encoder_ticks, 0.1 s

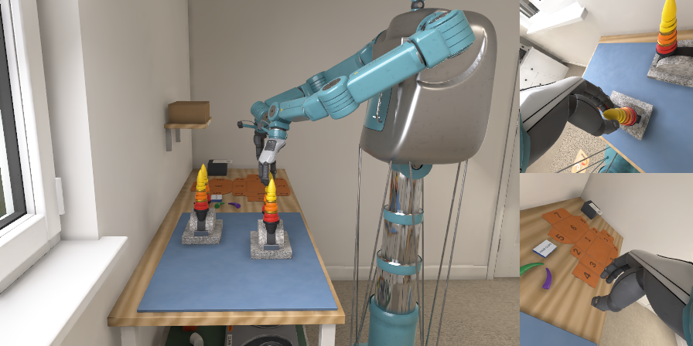R joints 55 42 -77 69 39 -93 128, 471 -429 241, 0 0 -100, -10 -99 0, 40, tips 15 19 125, 24 74 126, 6 74 126. L joints 57 -11 -84 52 39 -93 127, 443 -42 236, -13 -24 -96, -45 -85 28, 24, tips 15 -27 124, 24 -66 126, 7 -67 125. Torso joints 555. Base. Camera 514 1286 573, -3 -97 -23, -100 2 1
2672,2525,1177,2837,2489,992,3508,40,15,19,125,24,74,126,6,74,126,2698,1928,1098,2643,2497,995,3497,24,15,-27,124,24,-66,126,7,-67,125,555,0,0,2048

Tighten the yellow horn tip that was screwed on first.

2672,2525,1177,2837,2489,992,3508,40,15,19,125,24,74,126,6,74,126,2699,1926,1097,2640,2497,997,3492,17,15,-31,124,24,-60,126,7,-62,125,555,0,0,2048
